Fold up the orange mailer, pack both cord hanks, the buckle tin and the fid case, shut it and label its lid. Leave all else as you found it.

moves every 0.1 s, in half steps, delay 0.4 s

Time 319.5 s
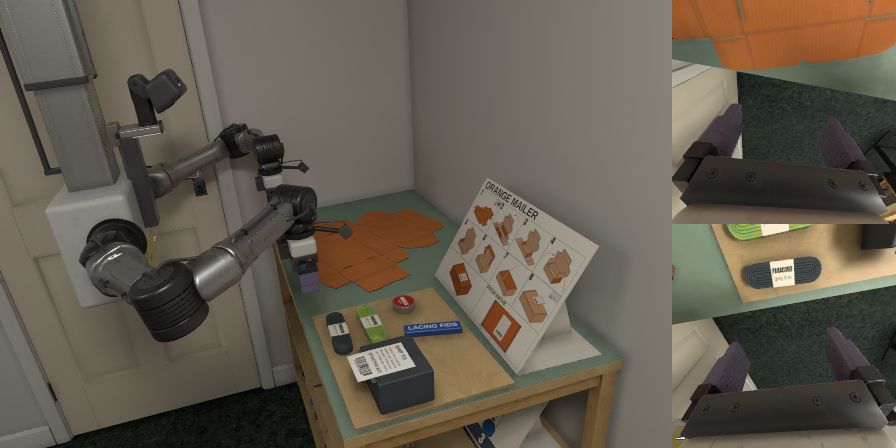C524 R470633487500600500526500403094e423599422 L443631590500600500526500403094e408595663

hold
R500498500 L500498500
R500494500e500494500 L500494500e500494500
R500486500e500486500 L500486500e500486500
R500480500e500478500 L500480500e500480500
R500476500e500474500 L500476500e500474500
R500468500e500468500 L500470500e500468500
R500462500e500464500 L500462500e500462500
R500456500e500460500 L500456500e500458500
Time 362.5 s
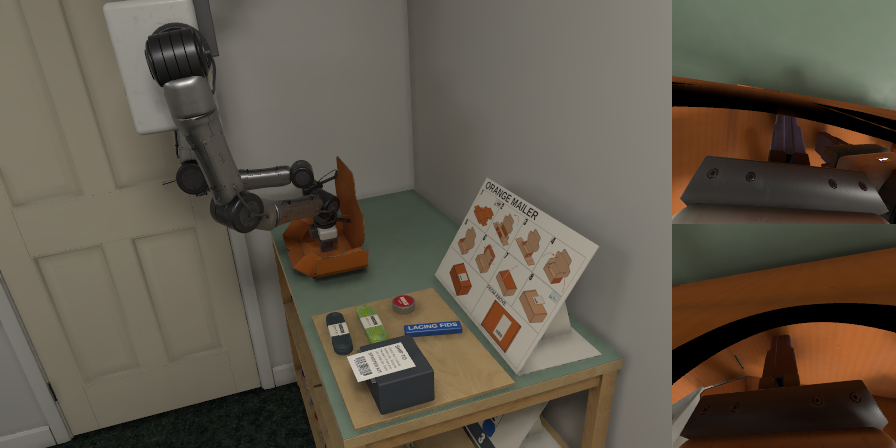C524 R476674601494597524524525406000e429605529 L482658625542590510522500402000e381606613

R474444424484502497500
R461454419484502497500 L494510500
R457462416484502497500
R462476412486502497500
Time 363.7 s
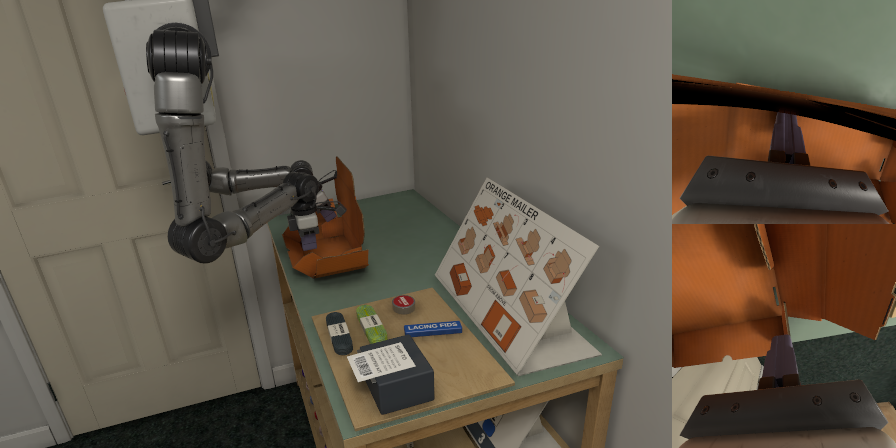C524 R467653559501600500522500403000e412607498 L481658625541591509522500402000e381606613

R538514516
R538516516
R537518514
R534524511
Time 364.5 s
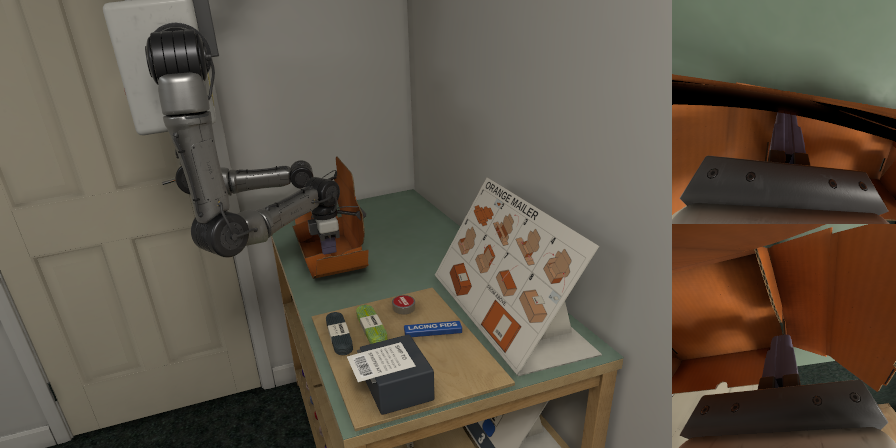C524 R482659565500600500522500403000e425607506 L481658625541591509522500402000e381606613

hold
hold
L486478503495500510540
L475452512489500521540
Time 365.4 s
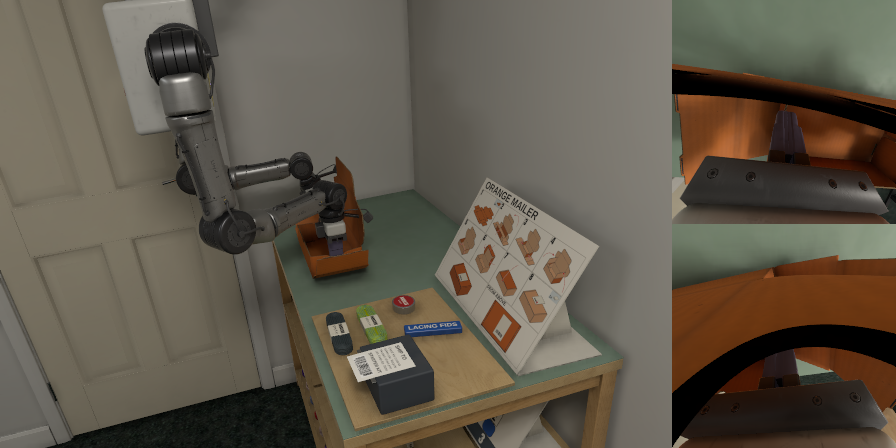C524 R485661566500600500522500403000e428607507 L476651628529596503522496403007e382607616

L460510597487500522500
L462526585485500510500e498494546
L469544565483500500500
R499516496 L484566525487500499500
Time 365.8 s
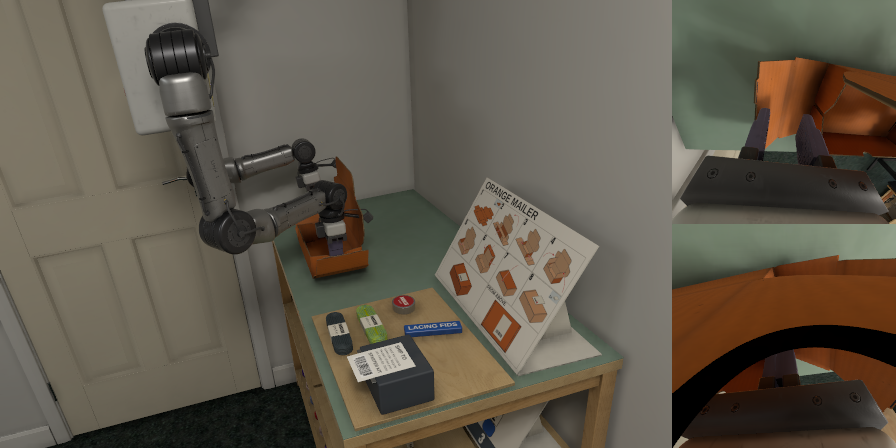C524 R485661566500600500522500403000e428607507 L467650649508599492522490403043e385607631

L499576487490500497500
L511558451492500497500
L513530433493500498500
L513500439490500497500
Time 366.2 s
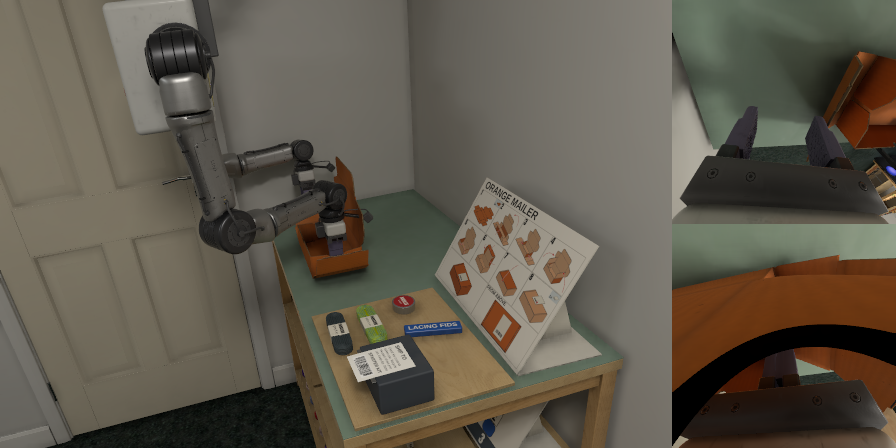C524 R485661566500600500522500403000e428607507 L460660662504598480522480405060e385606638

L510482453486500497500
L507476457481500496500
L509478452476500494500
L509478456474500493500
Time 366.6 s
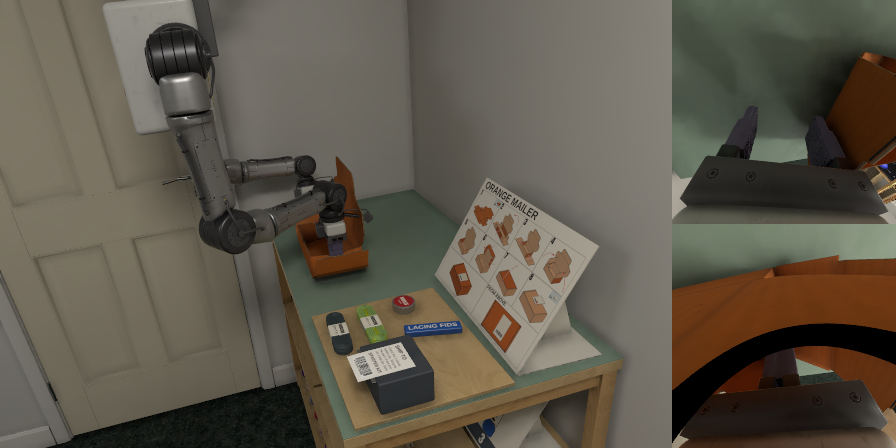C524 R485661566500600500522500403000e428607507 L463667651506596473522473406058e386607632

L509474462474500495500
L509472460479500495500
L512474457486500497500e506502472
L510476453496500500500
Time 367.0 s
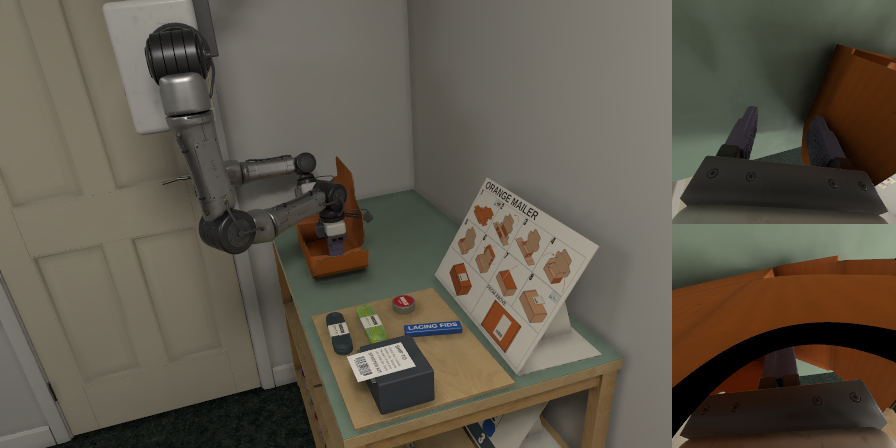C524 R485661565500600500522500403000e428607507 L465662641510590457520456412060e387607629

L512478448504500500500
L511492449515500505500
L510502453521500505500
L506502470516500503500
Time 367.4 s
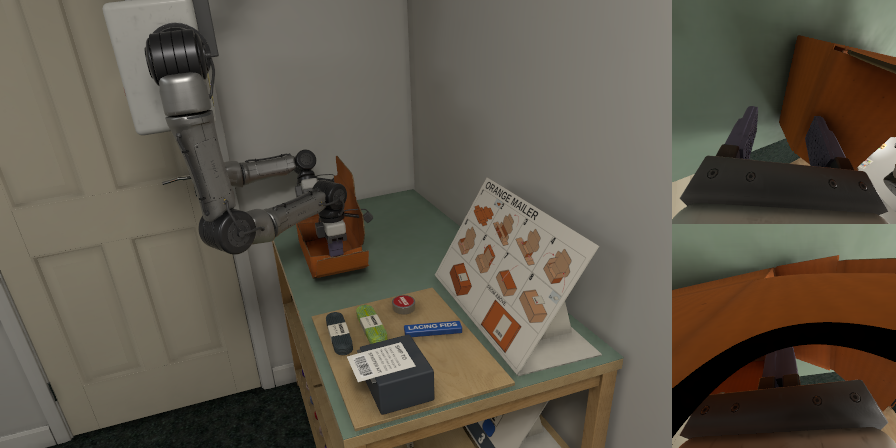C524 R485661566501600500522500403000e428607507 L468656632512585448519447417060e388607623

L501502487
hold
hold
L503514486512500504494
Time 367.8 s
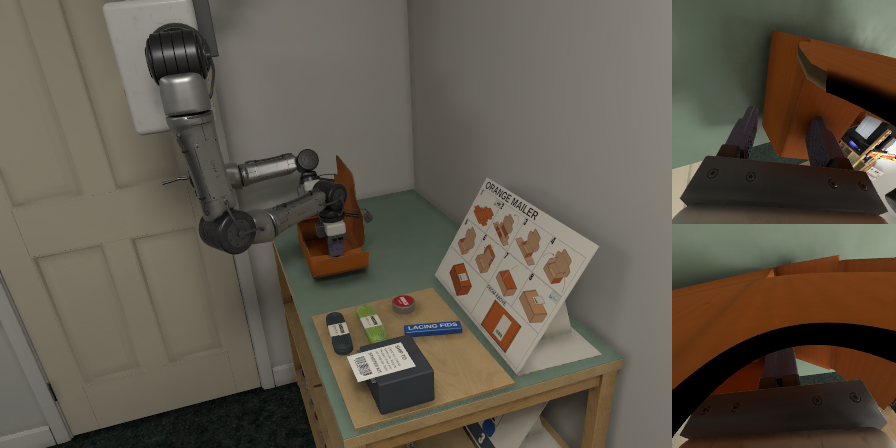C524 R485661566501600500522500403000e428607507 L470655623510591459521458412060e387607617

L506526476526500505486
L505528479530500506500
L500526489528500506478
L499528496526500505500
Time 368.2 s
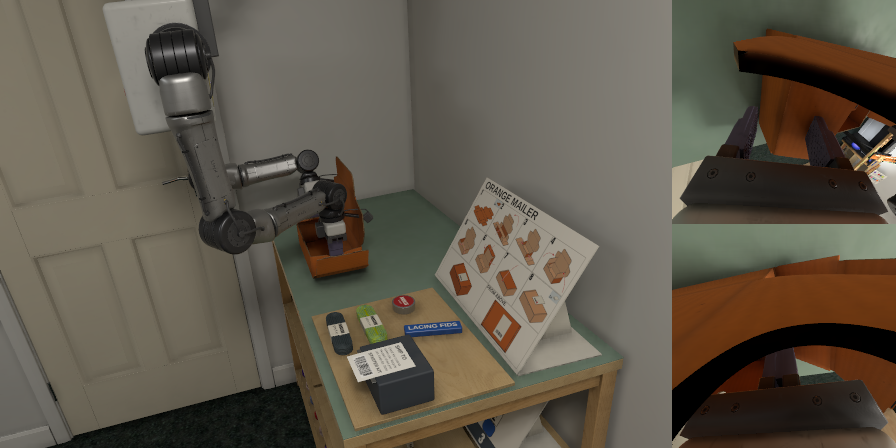C524 R485661566501600500522500403000e428607507 L470656622508592462521462410060e388607616

L499530503524500506478
L498530507524500506500
L499532503521500505490
L498534501514500503493
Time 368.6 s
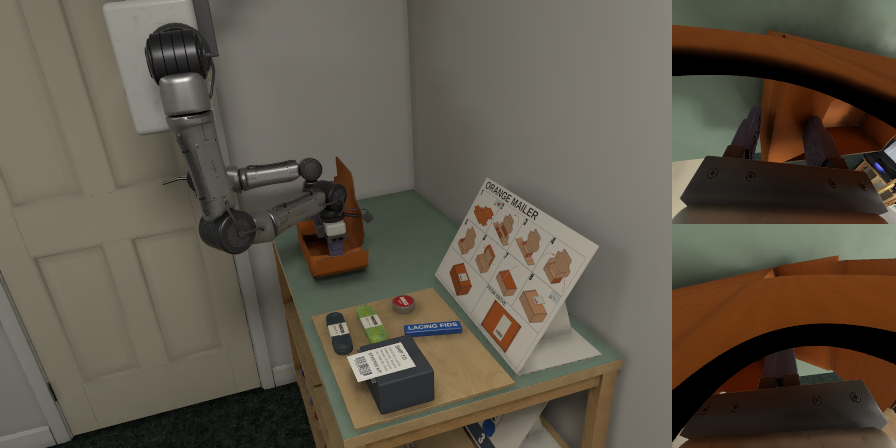C524 R485661566501600500522500403000e428607507 L471662619504598482523482404044e389607614

L497532499510500503490
L496534501504500500493
L496538501500500500494
L497534503
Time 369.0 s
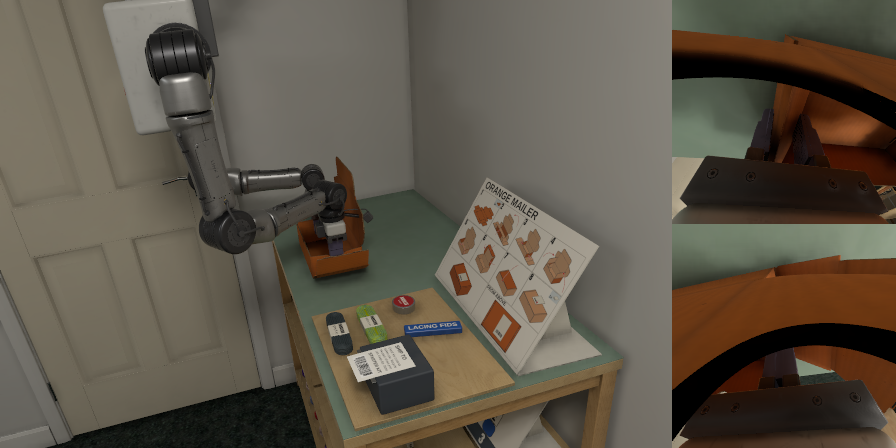C524 R485661566501600500522500403000e428607507 L470668621500600498523498403025e390607614

L496526506
L496524506
L495524508500500500490
L496522506498500501492
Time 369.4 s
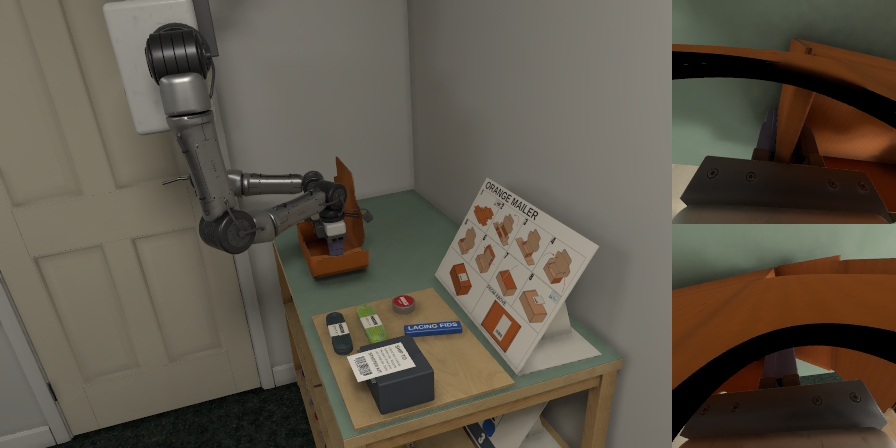C524 R485661566501600500522500403000e428607507 L470673622500600500523500403018e391607614

L496522500496500501495
L496520500497500499495
L496520500498500501495
hold
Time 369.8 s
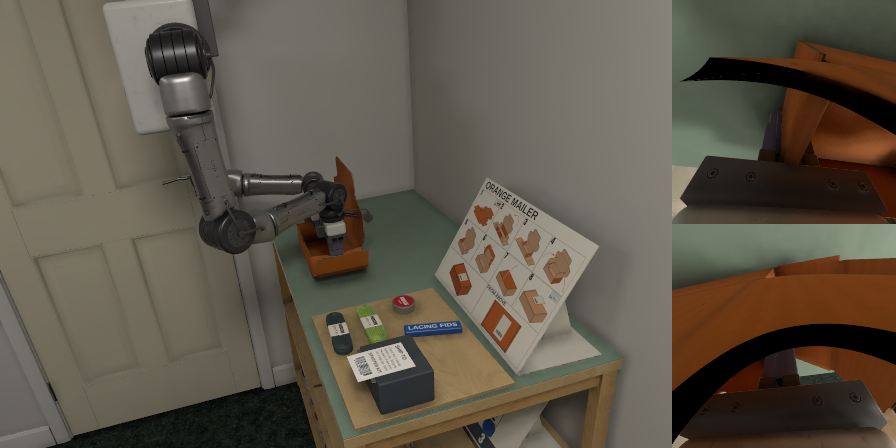C524 R485661566501600500522500403000e428607507 L470673623500600501523501403009e391607615

hold
L496520501503500501508
hold
L497522503504500500500
L495522504507500502500
L496522506507500502500
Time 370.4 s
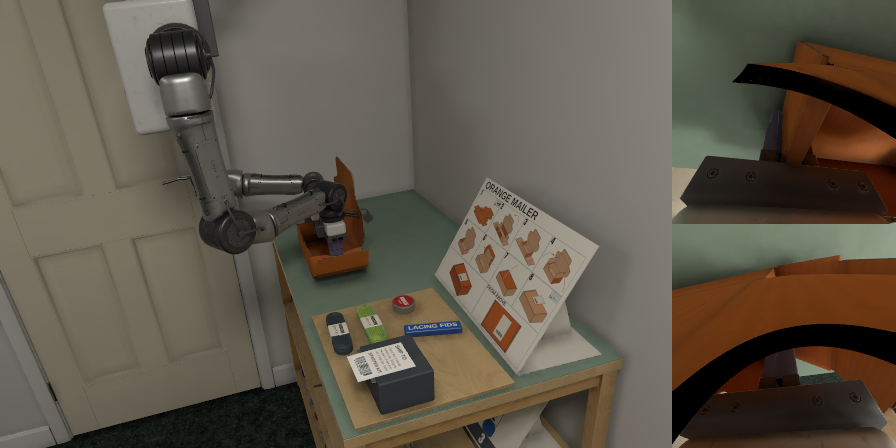C524 R485661566501600500522500403000e428607507 L470673623500600500523500403009e391607615

L496522506510500503508
hold
hold
L496522506507500502510
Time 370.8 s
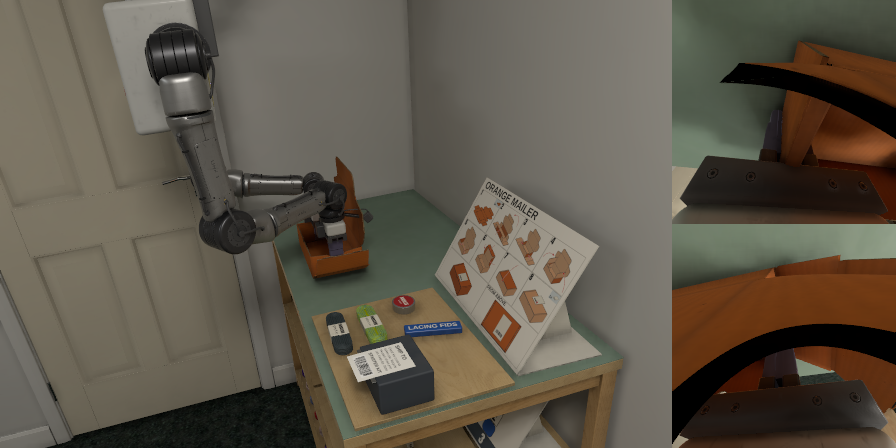C524 R485661566501600500522500403000e428607507 L470674623500600502523502403009e391607615

L495522508510500503509
L496522506510500503500
R496510495500500500540 L496524506510500503500
R493484494503500501540
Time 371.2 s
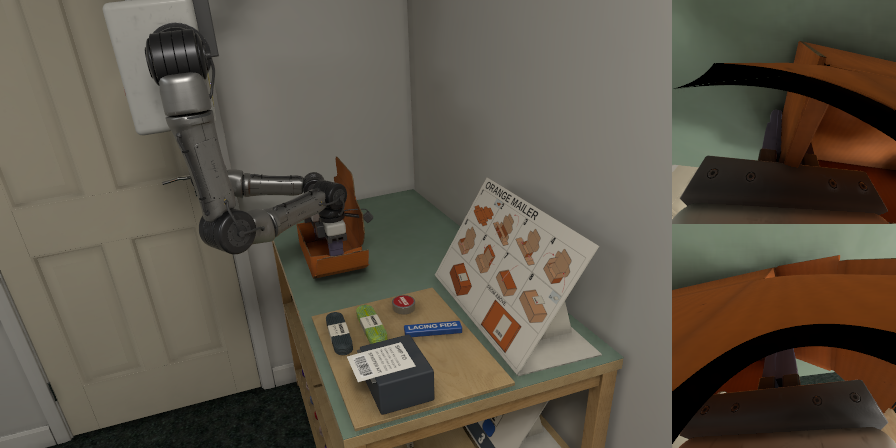C524 R485661566501600500522500403000e428607507 L470674623499600504522504403014e392607615

R489452489503500503540 L496522501500500500500
R501434468507500502540 L497520499494498500500
R514440441509500501540 L496518495489498500500
R523460421508500503540 L498518494491500499500
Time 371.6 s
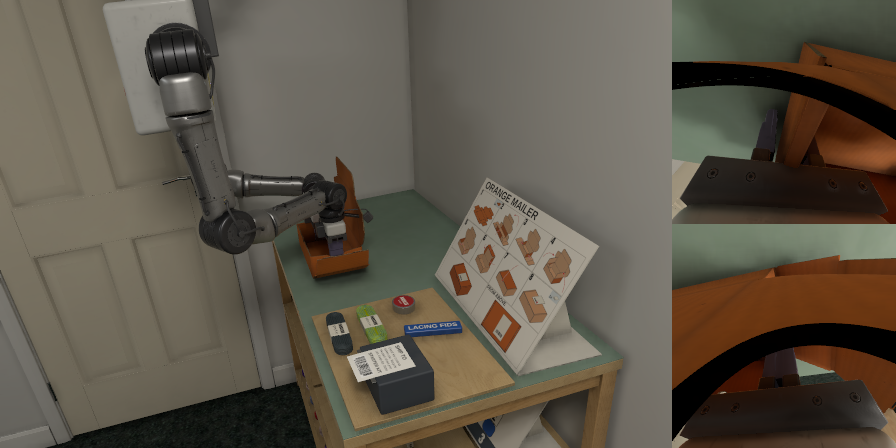C524 R485661566501600501522501403000e427607507 L470674624498599510522510403019e392607615

R531478411508500503536
R528492406509500501500
R521502404510500503500
R510526419512500504500
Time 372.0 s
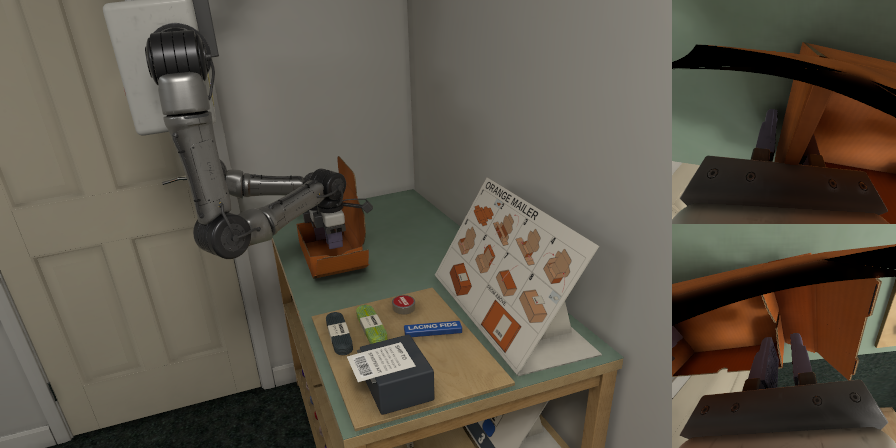C524 R486648557499600506522506403028e426607497 L470673623499600505522505403019e391607615

R501550442514500503500
R493570477511500502500
R492576514511500502500
R486562548514500503500
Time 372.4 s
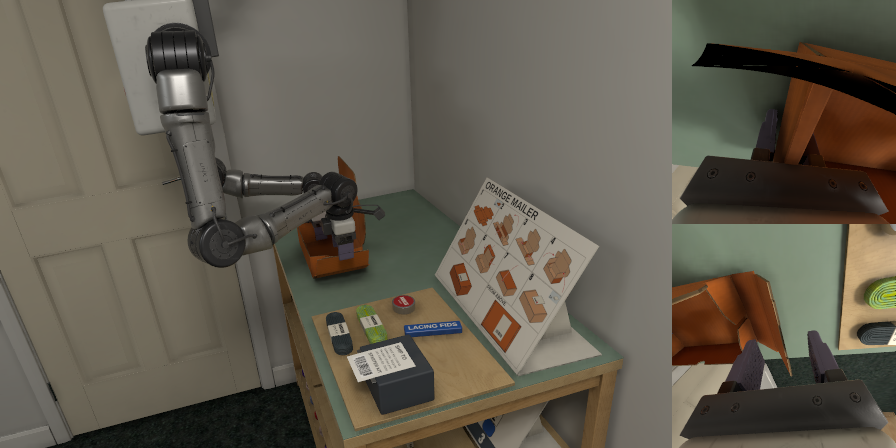C524 R492647537497599514522514404060e425604483 L470673623500600504522504403019e391607615

R484540564519500504500
R484520560521500505500
R487502545521500505500
R489486538523500504500
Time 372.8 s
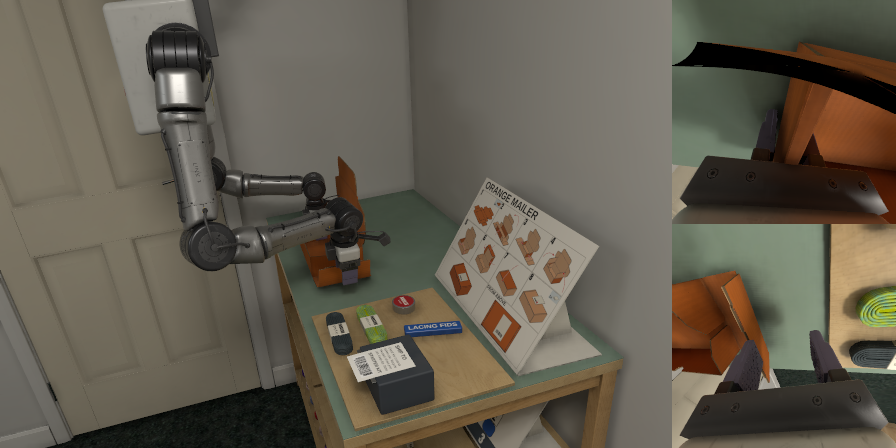C524 R491661534495597524522525405059e423604484 L470673623500600504522504403019e391607615

R488476541524500506500
R488476543519500504500
R488476543513500501500
R488476547504500500500
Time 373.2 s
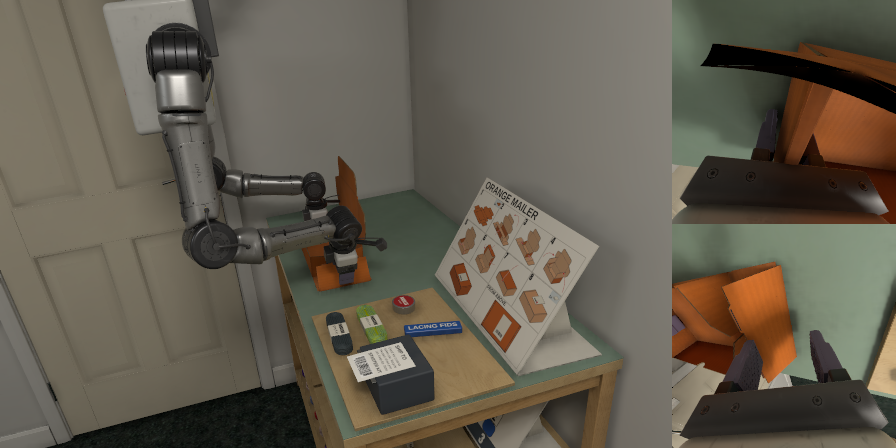C524 R488662545491591541520542412060e422605489 L470673623500600504522504403019e391607615

R489480549494500500500
R489490551484500497500
R490502547479500495500
R492504529486500497500
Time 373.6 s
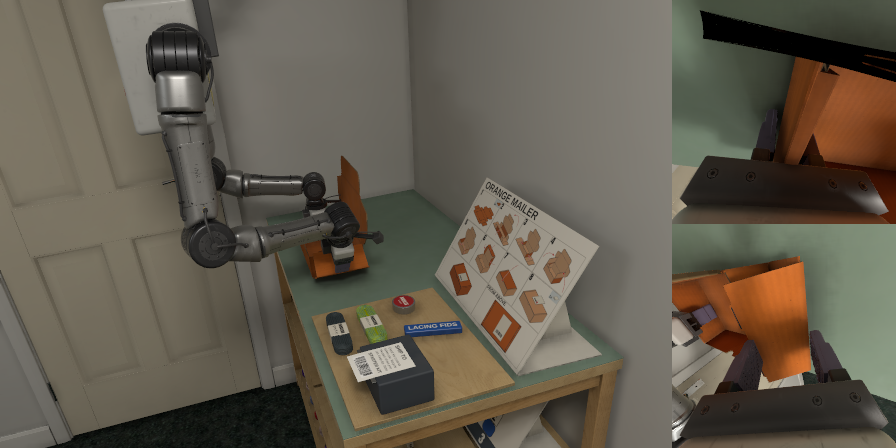C524 R486657555488584553519554418060e420606493 L470673623500600504522504403019e391607615

R496508517
hold
R498510505502500499500
hold
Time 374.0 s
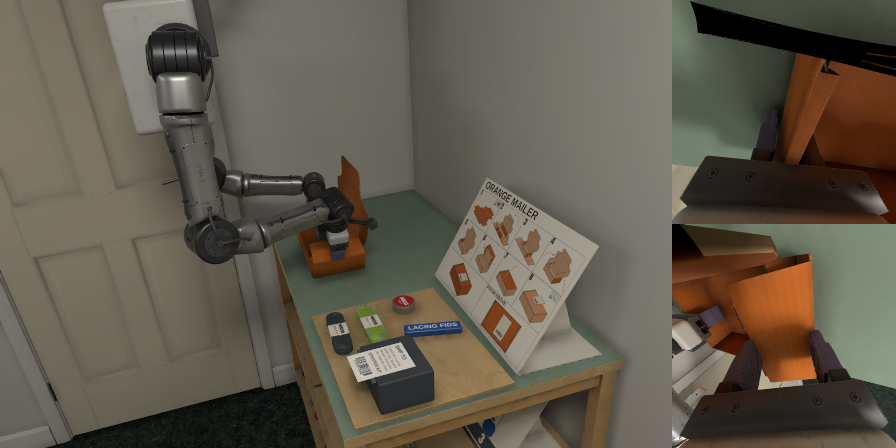C524 R484654565490590542520543412060e421607499 L470673623500600504522504403019e391607615

hold
R501504487495498498500
R505498473486498497524
R505496474
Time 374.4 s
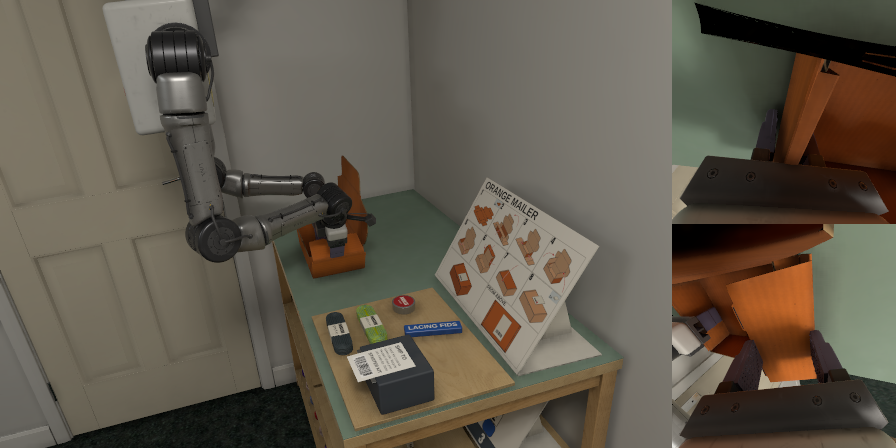C524 R484654565491591540520541411060e421607500 L470673623500600504522504403019e391607615

R503498490497500499500
hold
hold
hold
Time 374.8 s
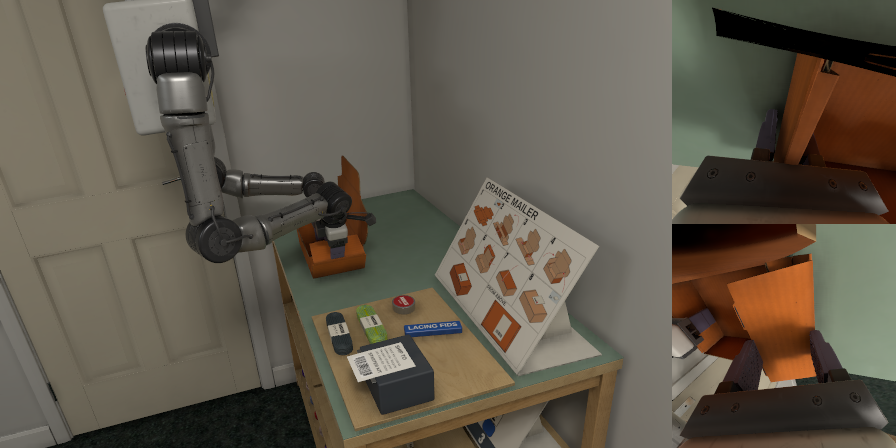C524 R484654562492594534521535409060e422607498 L470673623500600504522504403019e391607615

R499504498503500501500
R498518501515500505500
R497532503526500507500
R497524503520500503500
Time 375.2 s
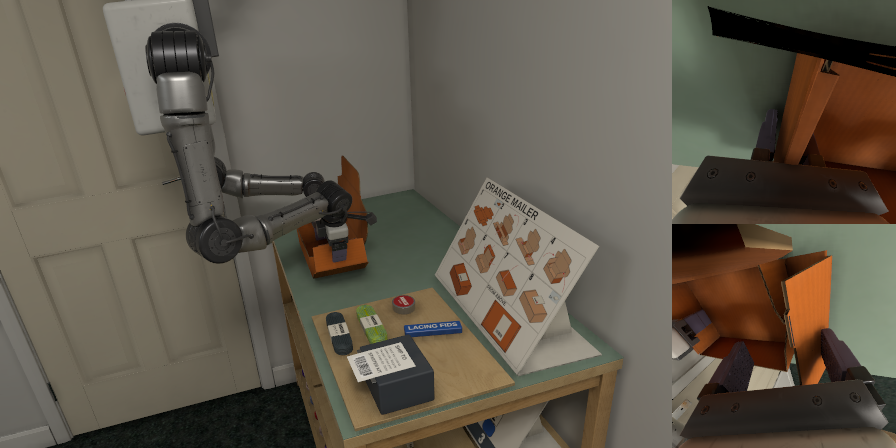C524 R485653561492594533521534409084e422607498 L470673623500600504522504403019e391607615

hold
hold
hold
R500472489496500501500
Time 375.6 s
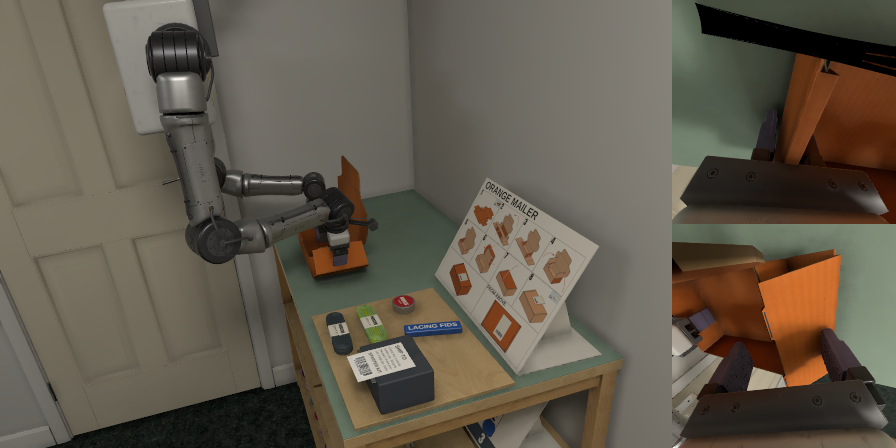C524 R485658561490589544520545413084e421607496 L470673623500600504522504403019e391607615

R505444473491500499460
R511440449493500498460
R516450430493500498460
R519470416497500499500
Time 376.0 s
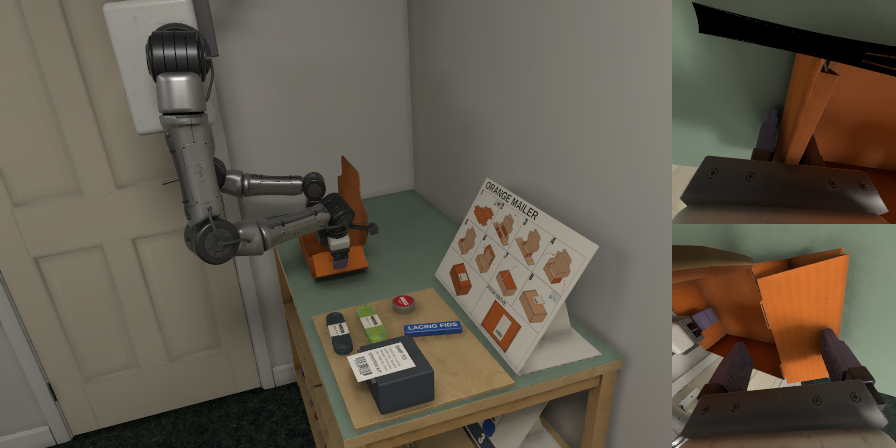C524 R485657561490589545520546414084e421607496 L470673623500600504522504403019e391607615

R520492411503500501460
R517522421508500503467
R511546444514500503500e494494479
R501566491521500505500
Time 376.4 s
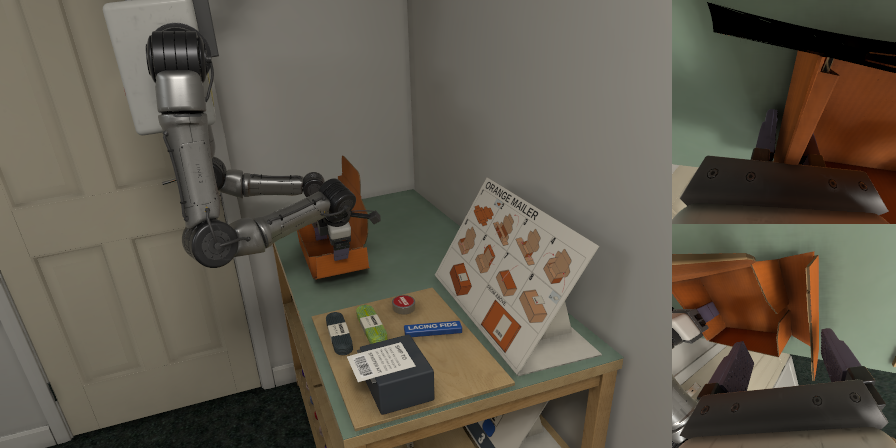C524 R488645549491591540521541411078e422605486 L470673623500600504522504403019e391607615

R491576533524500506500
R485564561524500506500
R482546571523500504500
R484520570520500503500
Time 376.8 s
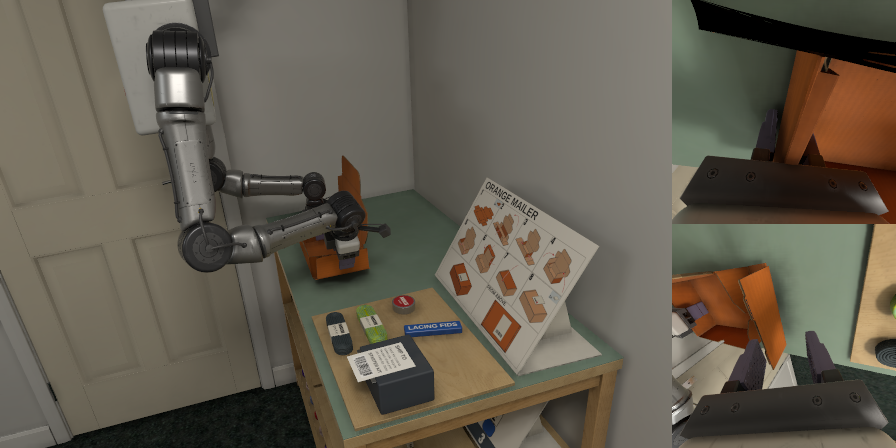C524 R491651535489587548520549415042e421603481 L470673623500600504522504403019e391607615

R484500566517500504500
R488482552
R488474543498500501500
R489476538486500497500
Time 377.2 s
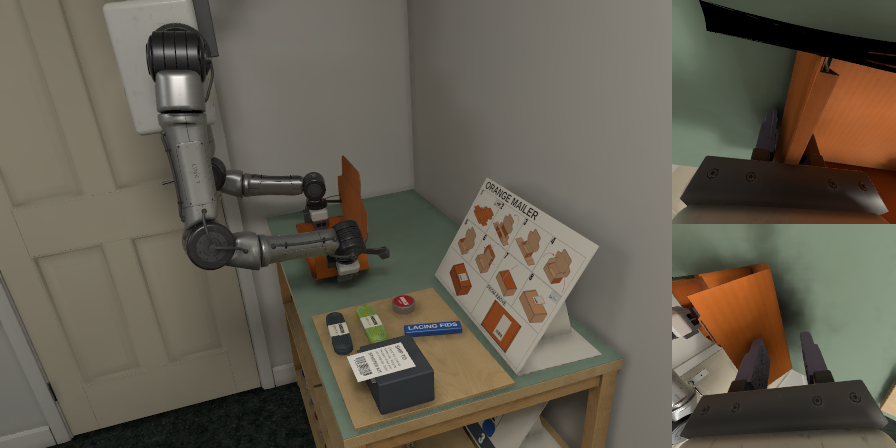C524 R488664548485576563518565426040e422606490 L470673623500600504522504403019e391607615

R490484536476500494500
R490492536472500494500
R491498533470500494510
R494502528467500493500e503502537
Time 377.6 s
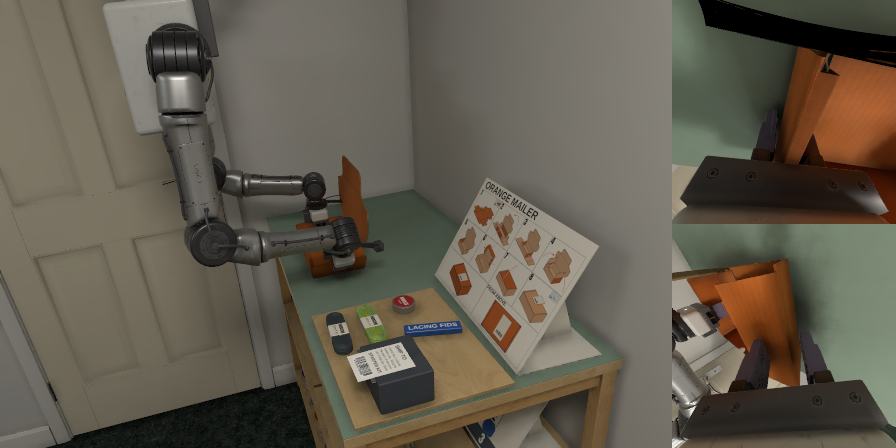C524 R485659560484574565517567428040e420607495 L470673623500600504522504403019e391607615

R494504524467500493500
R497502514481500494500
hold
R499502498498500501500
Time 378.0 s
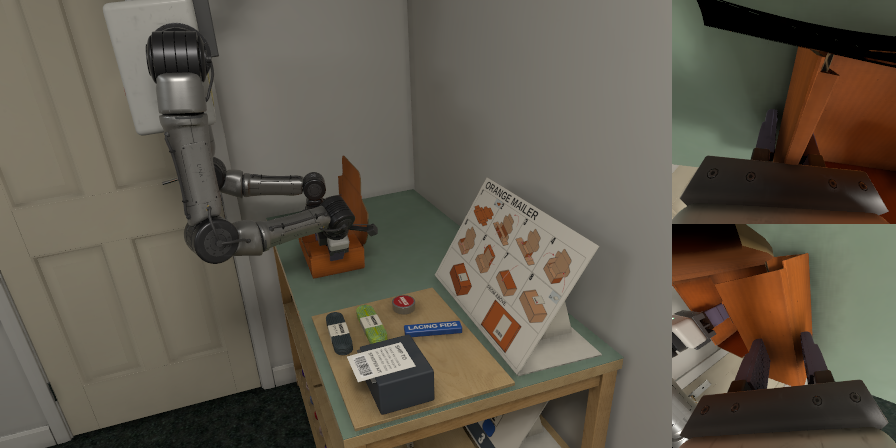C524 R483658567489587548520549415040e420607502 L470673623500600504522504403019e391607615

R499502498
R498502501500500500500
hold
R499502498
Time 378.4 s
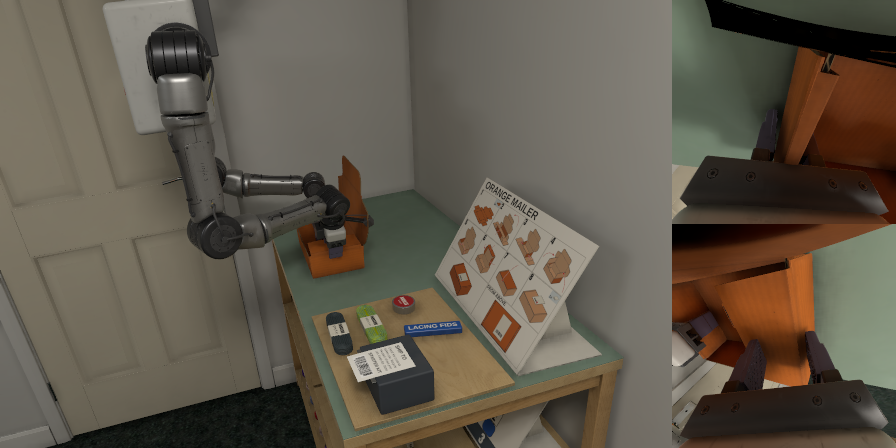C524 R483658570492593537521538410050e421607504 L470673623500600504522504403019e391607615

hold
hold
hold
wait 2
R497502497
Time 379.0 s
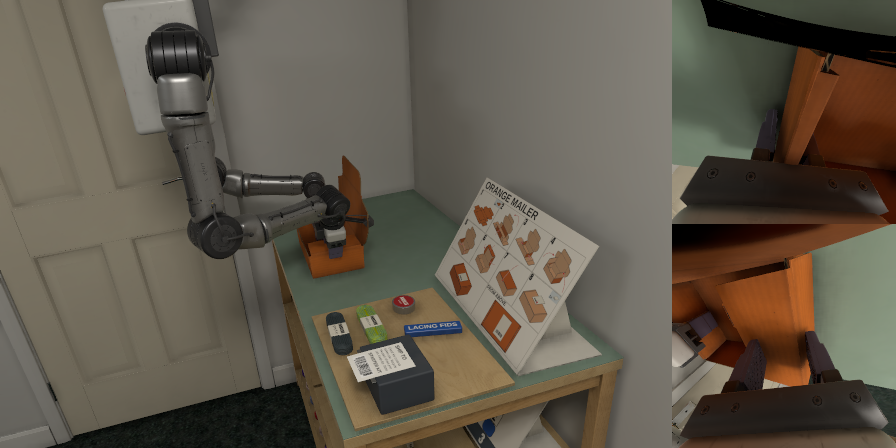C524 R483658570491593537521538410050e421607504 L470673623500600504522504403019e391607615

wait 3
R500506500490500497496
R500512500481500494500
R500512500477500496500
R500512500477500496500
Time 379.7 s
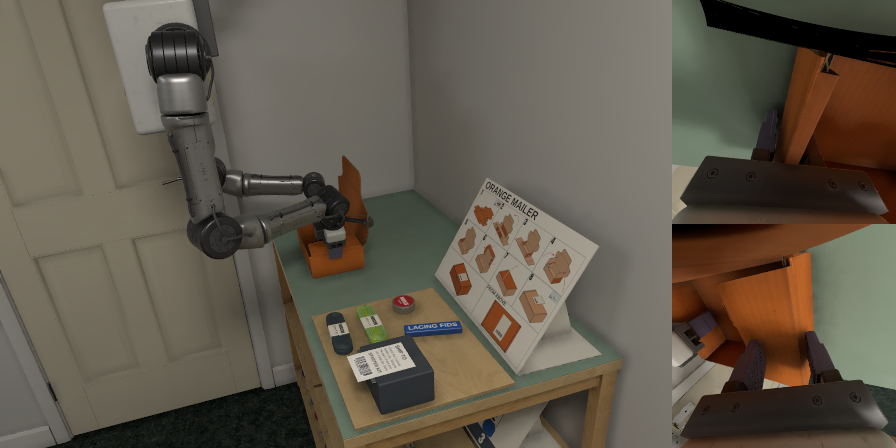C524 R482658569492593537521538410050e421607504 L470673623500600504522504403019e391607615

R499520498479500495492
R500528496479500495485
R499530496479500495500
R498532501479500495490
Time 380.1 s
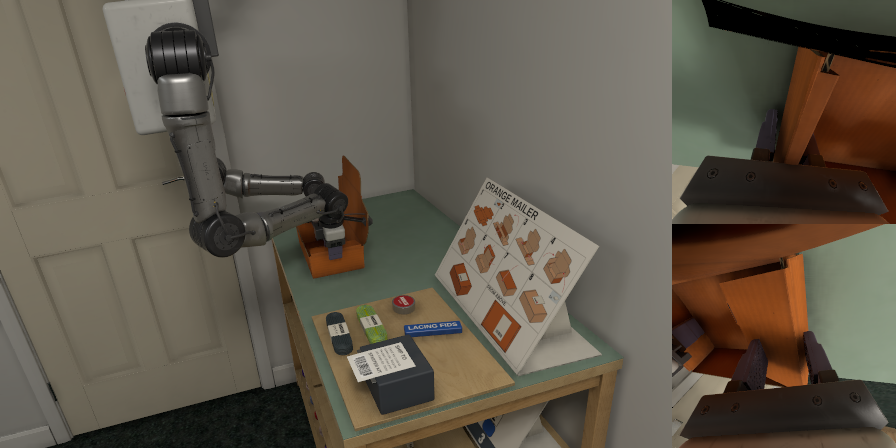C524 R483661569495597522522522405046e422607507 L470673623500600504522504403019e391607615

R497536499483500496490
R496534501491500499492
R495538498
R496544500500500500494
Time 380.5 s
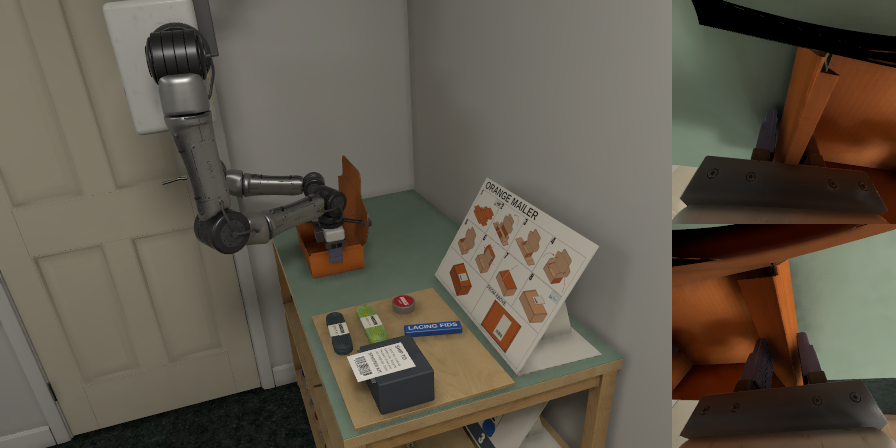C524 R483666567499600504523504403024e425607510 L470673623500600504522504403019e391607615

R495538498502500499496
R494528496
R493524494
R495524493503500501492
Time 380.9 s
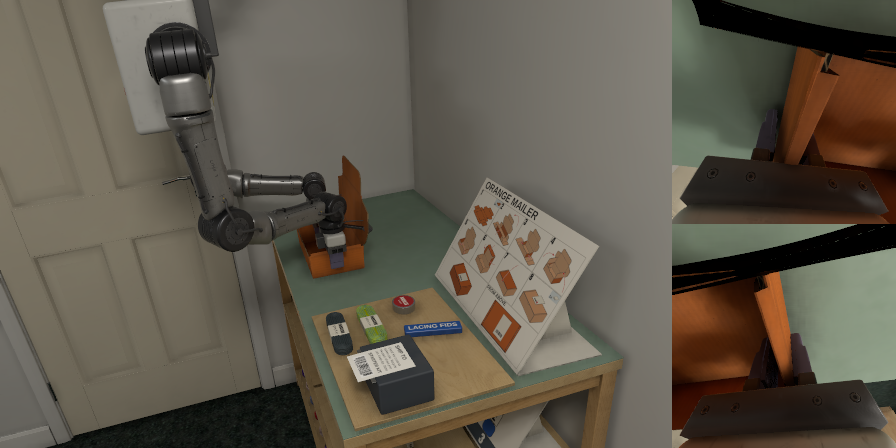C524 R484672566500600499523499403017e426607512 L470673623500600504522504403019e391607615

R495524493503500501492
R495524493502500499492
hold
R494522496502500499494
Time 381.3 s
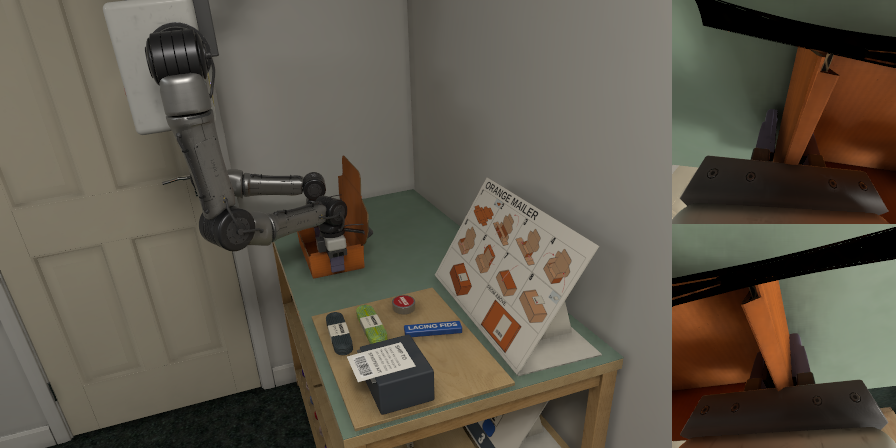C524 R484673566500600500523500403017e426607512 L470673623500600504522504403019e391607615

R494522496502500499494
R494522496503500501494
hold
R494522500503500501495
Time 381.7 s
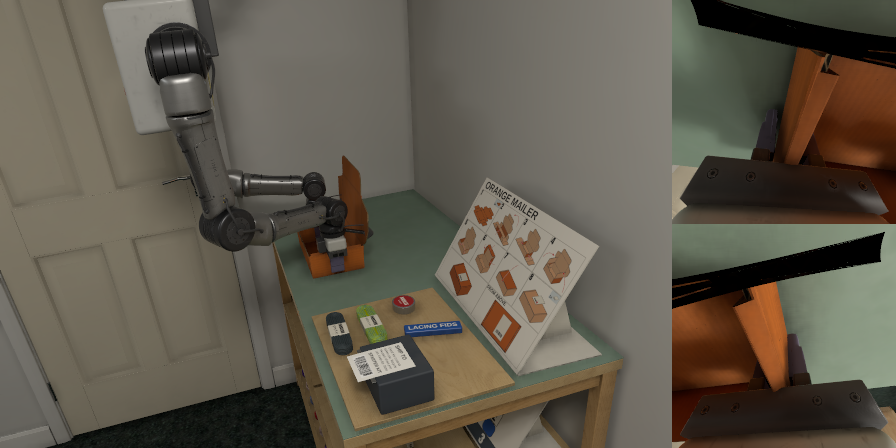C524 R484673566500600499522499403012e426607511 L470673623500600504522504403019e391607615

R494522500502500499500
hold
hold
R497522497500500500508
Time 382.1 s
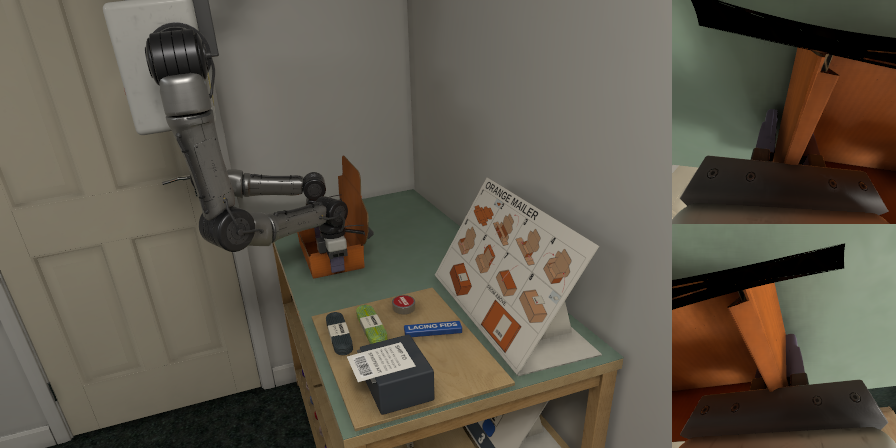C524 R484673566500600499522499403009e426607511 L470673623500600504522504403019e391607615

R499524496497500499500
hold
R500524494493500498500
R499522492493500498508
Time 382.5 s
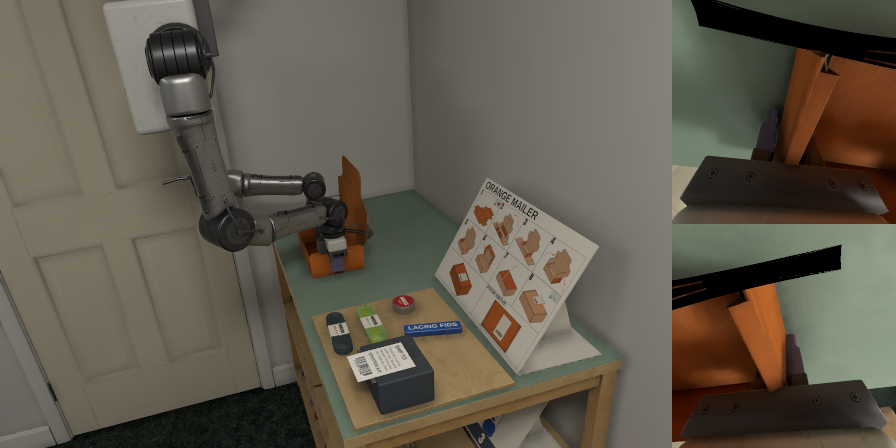C524 R484673566500600499522499403008e427607511 L470673623500600504522504403019e391607615

R499522492492500497500
R499520492
R499520492493500498500
hold
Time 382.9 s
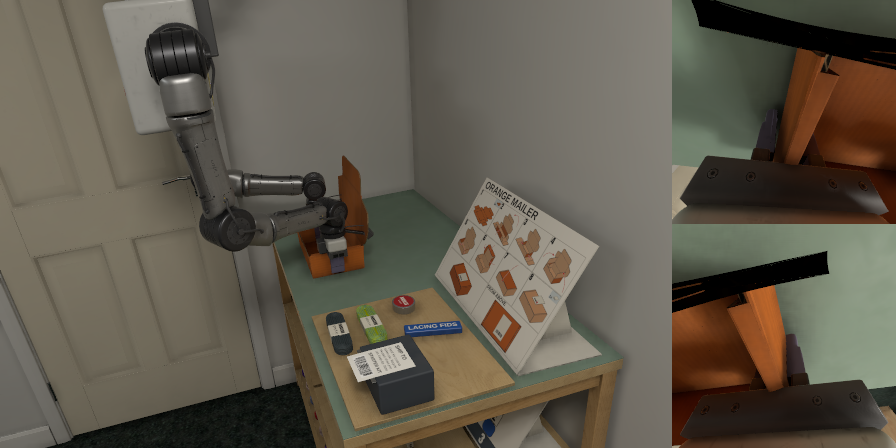C524 R484674565500600498523498403010e427607511 L470673623500600504522504403019e391607615

hold
R499522492490500497510
R500522489490500497509
R500522489488502496500
R499522487486502497500
hold
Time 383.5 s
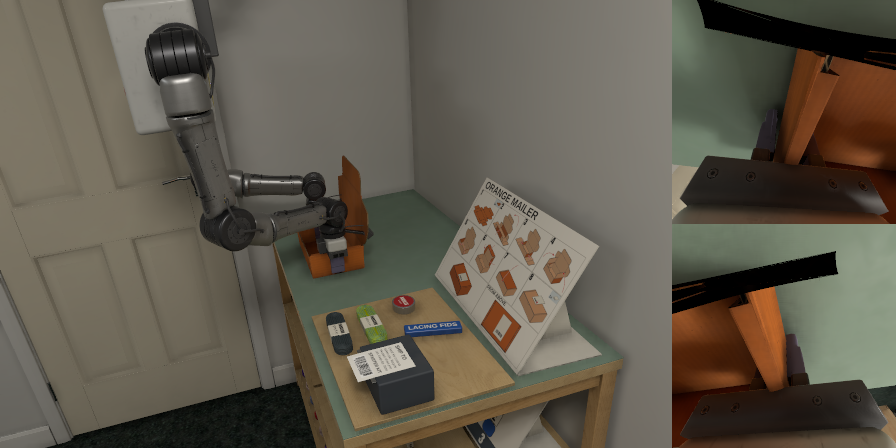C524 R484674565501600496523496403010e427607512 L470673623500600504522504403019e391607615

R499522492
hold
R498520494500500500490 L496516500498498501489
R497510497509500501500 L496510495494498500500
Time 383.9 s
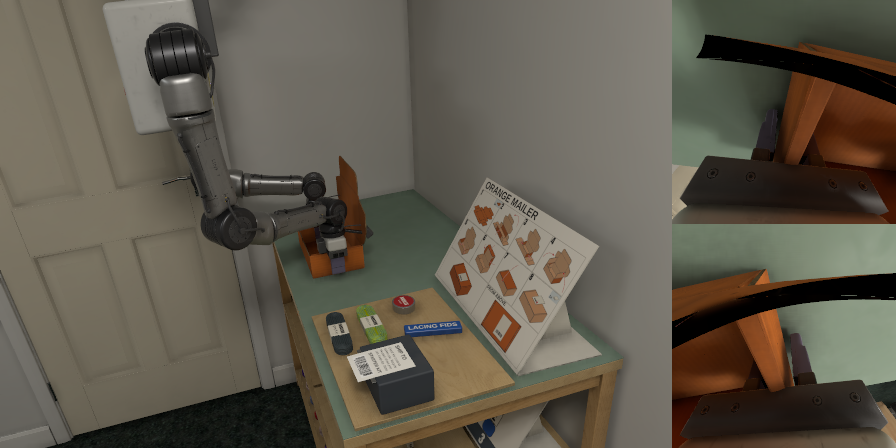C524 R484674565502600492523491403019e427607513 L470673623500600504522504403019e391607615

R495500493516500503500 L496502489492498501500
R498498477511500502500 L500500472
R506500459502500499497 L504502460
R512500448500498500500 L510502447
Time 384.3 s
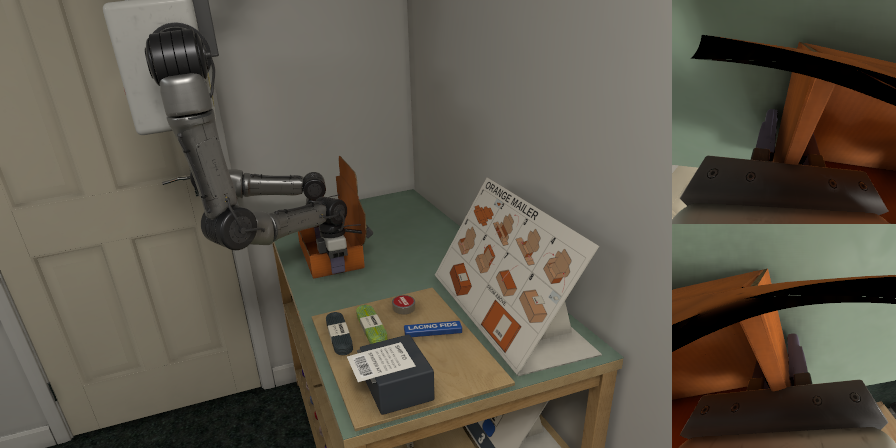C524 R484674565501600495523495403011e427607512 L470673623500600502523502403019e391607615

R517500438 L513502437500498500500
R519502426 L515502426500498500500
R518502425500498500500 L516502423500498500500e518494468
R518502429 L515502428500498500500e518496485
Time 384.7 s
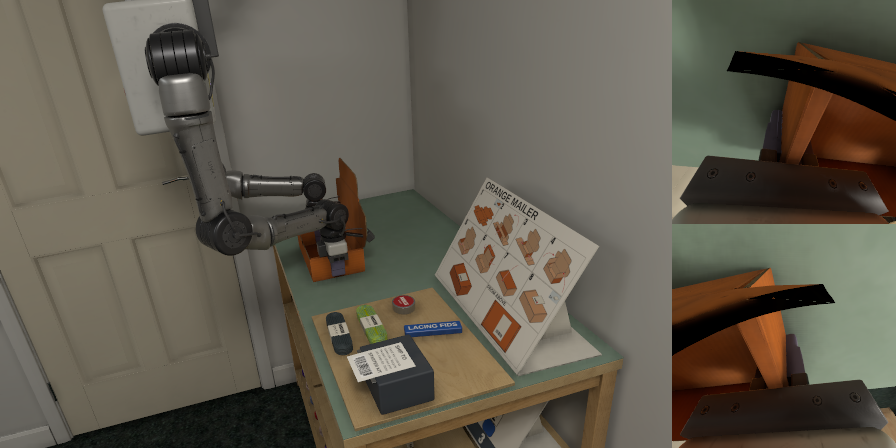C524 R485673558500600500523500403009e426607505 L471673615500600500523500403009e392607611

R515502439 L514502435500498500500e518498497
R511500451500500500500 L511502449e517500504
R510500464500498500523 L507502461500498500523e513500499
R504502481 L503502480e507498495
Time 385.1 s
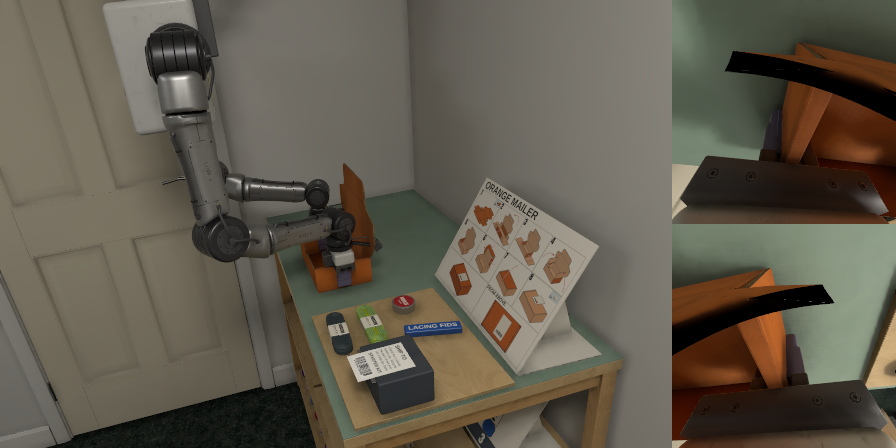C524 R490673542500600500525500403009e426606494 L475673599500600500525500403009e396606604

hold
hold
hold
R500502500
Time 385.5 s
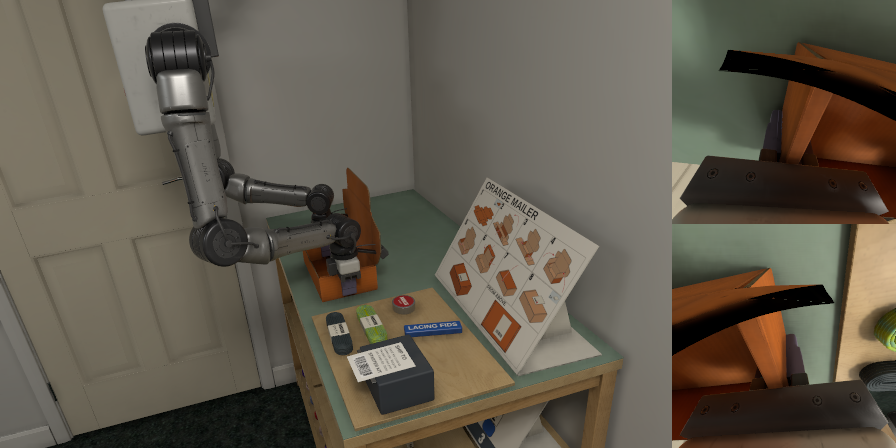C524 R492673533500600500526500403009e427605489 L476673590500600501526501403009e399606604

hold
hold
R500496500 L500496500
R500466500 L500468500
